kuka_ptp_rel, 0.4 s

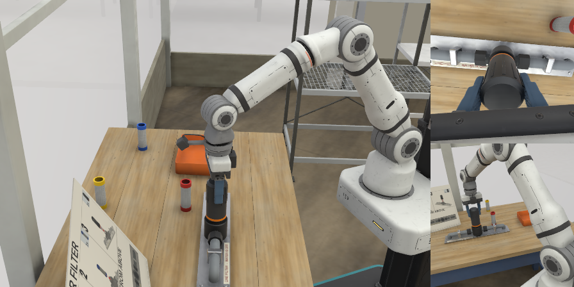R joints -1 30 88 0 62 -165, 638 11 946, 0 0 -100, -25 -97 0, 53. Torso joints 416. Camera 1075 988 1676, -35 -80 -48, -92 39 3

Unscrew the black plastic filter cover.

PTP_REL {A1 -0.02, A2 0.21, A3 -0.05, A4 -0.09, A5 0.03, A6 30.94}
GRIP(67.5)
